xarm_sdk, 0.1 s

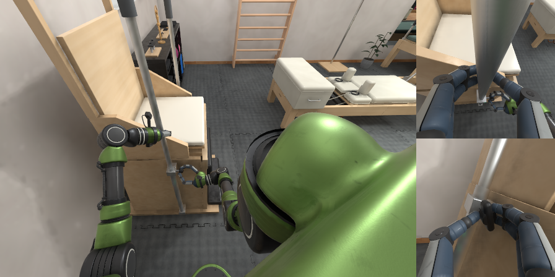R 569 -351 677, 91 38 18, 27 -86 44, 16, tips 0 -17 142, 12 16 145, -12 17 146. L 610 -314 982, 49 -64 -59, -79 -61 0, 18, tips 0 18 144, 12 -16 146, -12 -19 146. Camera 90 -62 1484, 48 -51 -71, -73 -69 0
right.set_servo_cartesian([569.5, -351.5, 677.1, 68.0, -61.8, 132.0])
right.set_gripper_position(111)
right.move_thumb(0.0, -17.4, 142.4)
right.move_index(11.5, 15.7, 144.8)
right.move_middle(-11.5, 16.6, 146.1)
left.set_servo_cartesian([610.2, -314.1, 981.8, -179.9, -53.6, -52.7])
left.set_gripper_position(123)
left.move_thumb(0.0, 18.0, 144.4)
left.move_index(11.5, -15.7, 146.1)
left.move_middle(-11.5, -18.9, 146.3)

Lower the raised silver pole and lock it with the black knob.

right.set_servo_cartesian([570.0, -353.4, 676.6, 70.2, -39.5, 127.8])
right.set_gripper_position(11)
right.move_thumb(0.0, 7.9, 130.8)
right.move_index(11.5, -4.3, 135.4)
right.move_middle(-11.5, -7.3, 132.9)
left.set_servo_cartesian([610.1, -312.9, 986.2, -180.1, -54.1, -52.6])
left.set_gripper_position(25)
left.move_thumb(0.0, -12.7, 127.6)
left.move_index(11.5, 8.2, 134.6)
left.move_middle(-11.5, 7.8, 134.5)
